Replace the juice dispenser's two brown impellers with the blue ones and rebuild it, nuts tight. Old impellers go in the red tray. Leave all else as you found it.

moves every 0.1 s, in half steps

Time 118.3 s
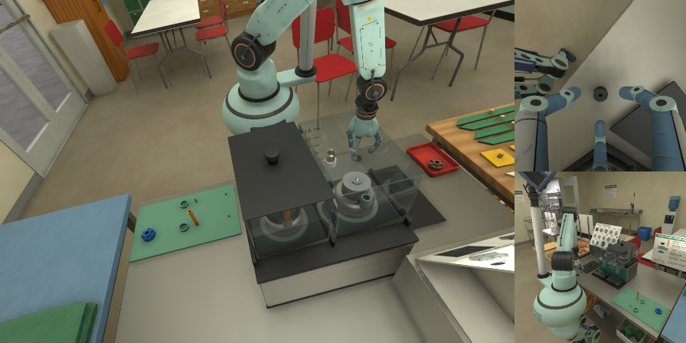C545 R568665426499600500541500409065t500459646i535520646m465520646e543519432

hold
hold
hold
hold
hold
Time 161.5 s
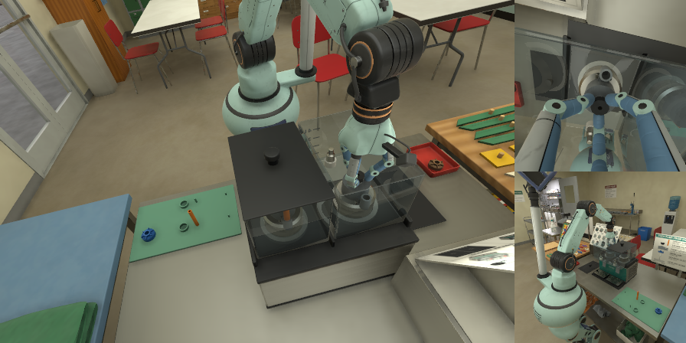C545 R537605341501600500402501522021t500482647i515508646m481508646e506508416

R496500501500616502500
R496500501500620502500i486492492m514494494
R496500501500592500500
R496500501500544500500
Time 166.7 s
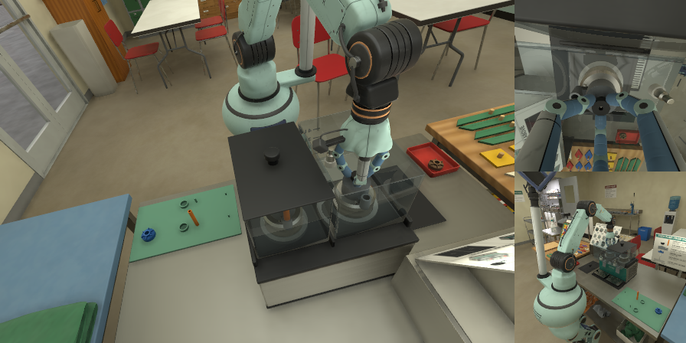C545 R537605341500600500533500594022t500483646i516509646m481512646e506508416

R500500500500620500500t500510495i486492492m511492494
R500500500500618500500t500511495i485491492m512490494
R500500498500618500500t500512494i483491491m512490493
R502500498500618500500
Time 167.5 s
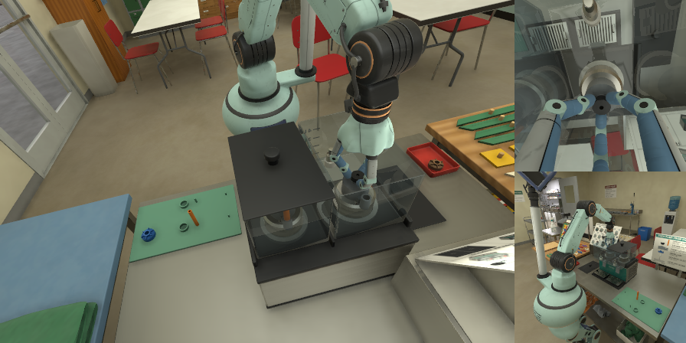C545 R537605342499600500585501447022t500483646i518508646m483511645e506508416

R499498496500620498500
R499498494498618498500
R497500494498618500500t501513494i481494491m509491495
R497500494498618500500
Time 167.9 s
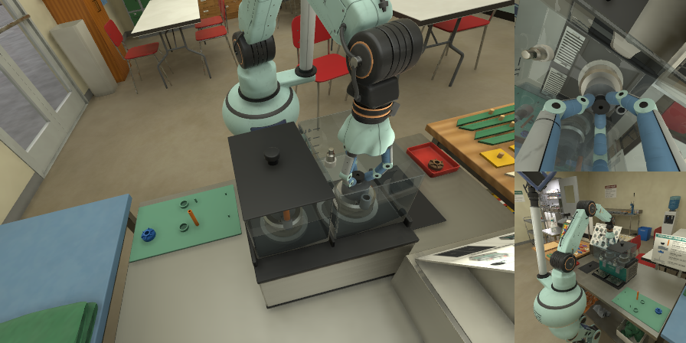C545 R537605342500600500512500401022t500483646i518507646m483510645e506508416

R497500494498620500500
R495500495500618500500
R495500497500618500500
R495500497498620500500
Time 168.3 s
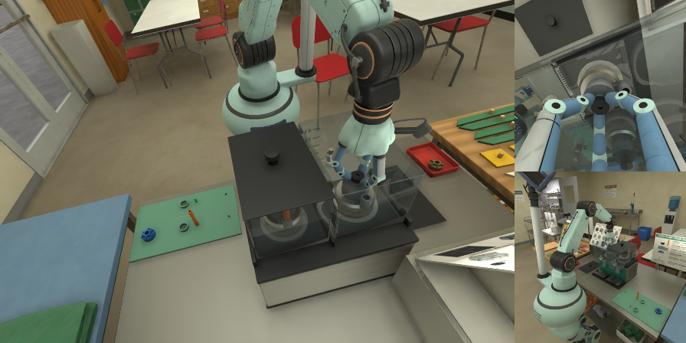C545 R537605342500600501430500429022t500482647i517507646m482509645e506509416

R495500497498618500500
R494500499500618500500
R494500499500620500500t501514494i484493492m512494495
R496500499500618500500
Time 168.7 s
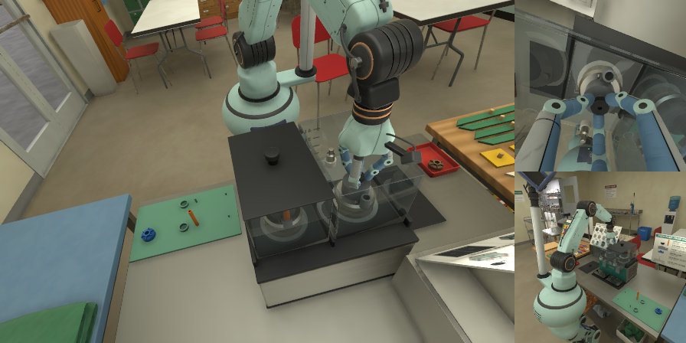C545 R537605341500600500401500511022t500482647i515508646m481508646e506509416

R496500501500618502500
R496500501500618502500t501514494i485492492m513494494
R496500501498592500500t501513494
R496500501498544500500t501513494
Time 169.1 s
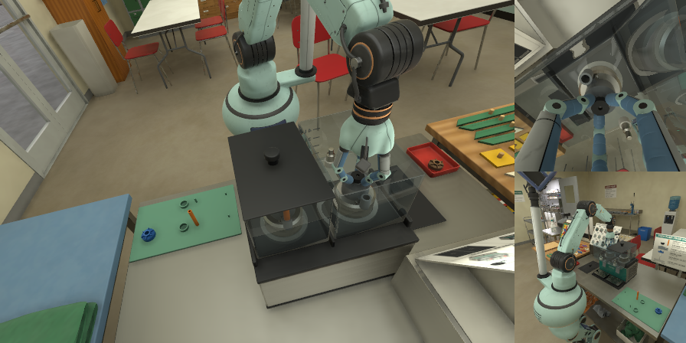C545 R537605341500600500440500580022t500483647i516508646m481509646e506508416

Rt501513493
R498500500
hold
R498500500500496500500t501507497i492495496m507497497
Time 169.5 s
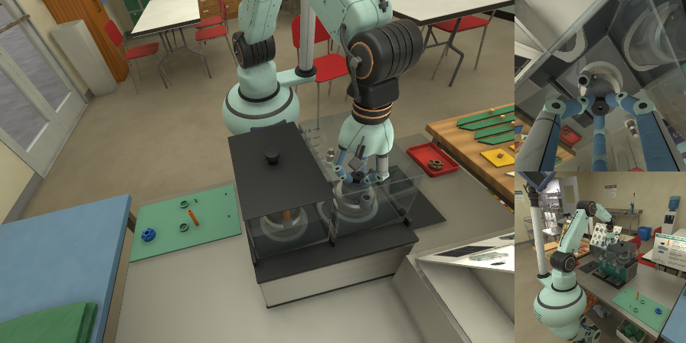C545 R537605341500600500444500583022t500483646i516508646m481509646e506508416

R498500500500494500500t500500501i500499500m501500500
R498500500500470502500t500498500i502501500m498501500
R498500500500434502500t500496500i503502500m497502500
R500500500502406500500t500494499i505503500m496504500
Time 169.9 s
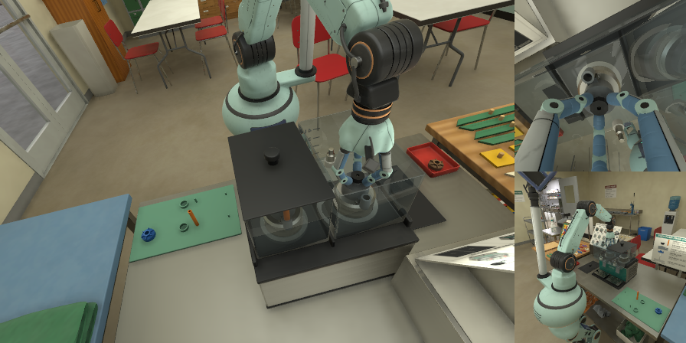C545 R537605341500600500419500559028t500479647i518510646m478511646e506508416

R500500500502394500500t500494499m498503500
R500500500500392500500t500496500i503502500m501501500
R500500500500392500500t500499500
R500500500500392500500
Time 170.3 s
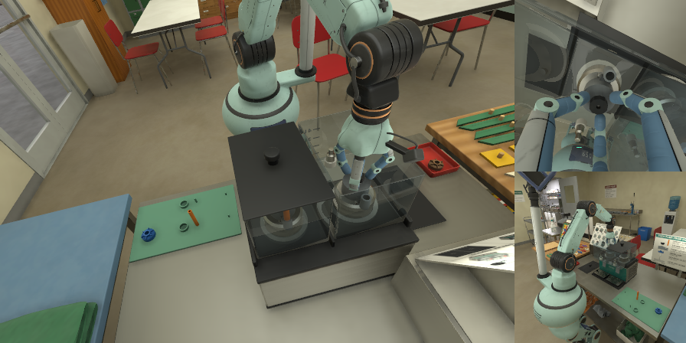C545 R537605341500600500402500481035t500474646i522512646m478513646e506508416

R500500500500392500500
R500500500500394500500
R500500500500392500500
R500500500502392500500
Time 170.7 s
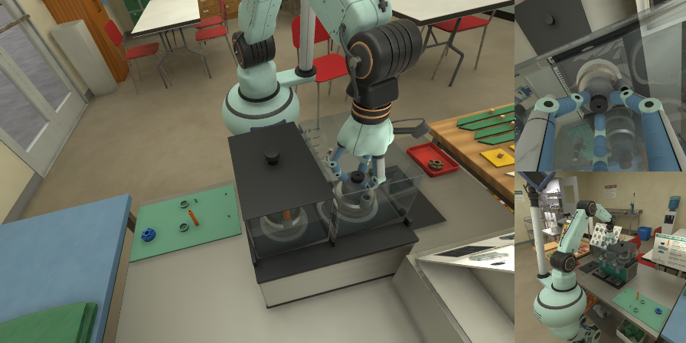C545 R537605341500600500446500416035t500474646i522512646m478512646e506508416

R500500500502392502500
R500500500500390500500
R500500500500392500500
R500500500500394500500
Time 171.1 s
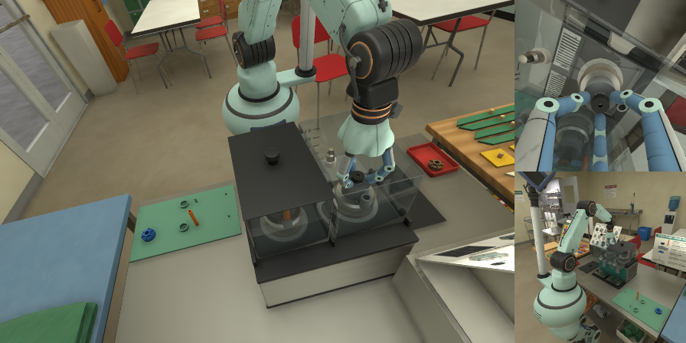C545 R537605341500600500525500403035t500474646i522512646m478512646e506508416

R500500500500390500500
R500500500500390500500
R500500500500392502500
R500500500500392502500
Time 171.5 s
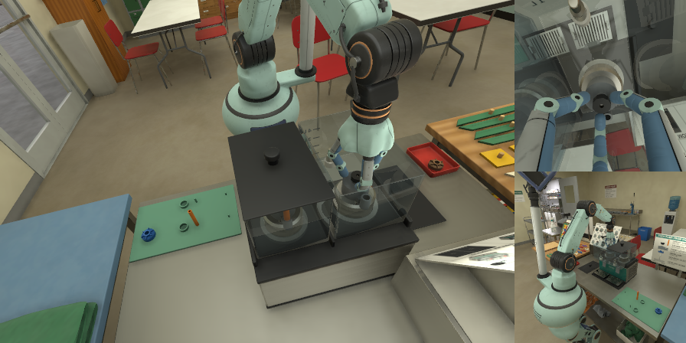C545 R537605341500600500588500453035t500474646i522512646m478512646e506508416

R500500500502394500500
R500500500502392500500
R500500500500392500500
R500500500500392500500
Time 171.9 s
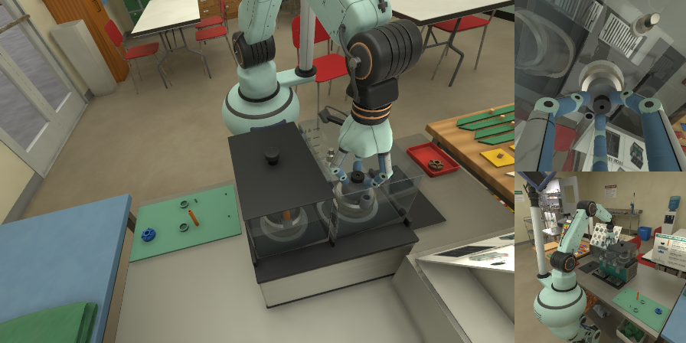C545 R537605341500600500597500523035t500474646i522512646m478512646e506509416

R500500500500392500500
R500500500500418500500
R500500500500460500500
hold
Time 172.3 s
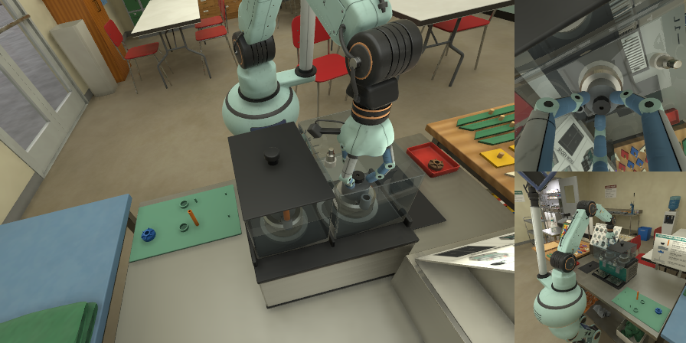C545 R537605341500600500568500573035t500474646i522512646m478512646e506509416

hold
Rt500504500i496498500m503498500
hold
Rt500504500m503498500
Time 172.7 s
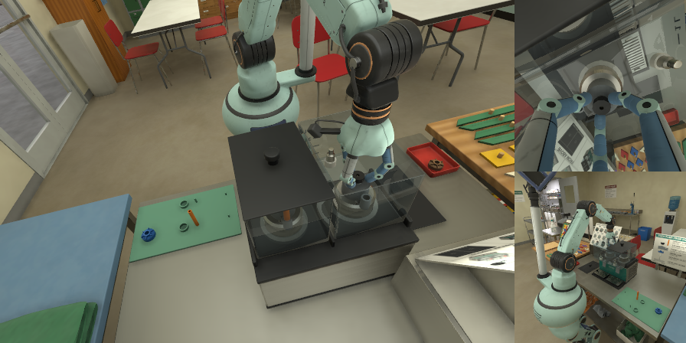C545 R537605341500600500568500573029t500478646i519511646m480511646e506509416

Rt500504500i496498500m504498500
Rt500504500i500501500
Rt500504500m499501500
Rt500504500
Rt500502500
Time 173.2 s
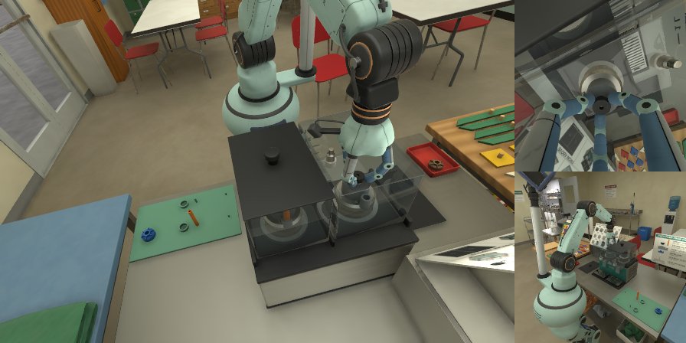C545 R537605341500600500568500573026t500482646i519511647m481511647e506509416

Rt500507497i489494495m512493495
Rt500515492i479488488m522487488
R500500500500508500500t500515492i480488489
R500500500498548500500t500515492m520488489
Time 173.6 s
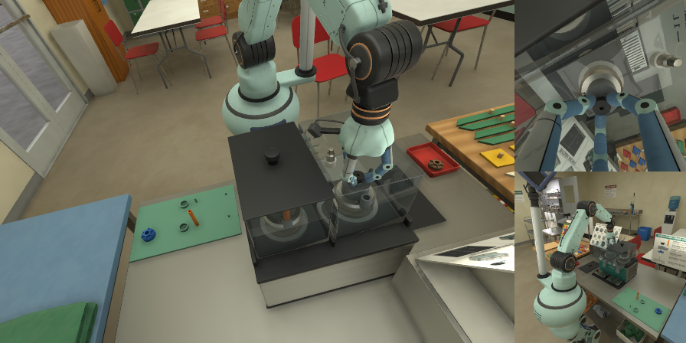C545 R537605341500600500574500568021t500485646i517509645m483510646e506509416

R500500500498590500500i480490489m521488488
R500498500500610500500t500516491i478490488m522486487
R500500498500616500500t500518489i475488485m524484484
R502500498500614500500t500520488i473487483m526483482
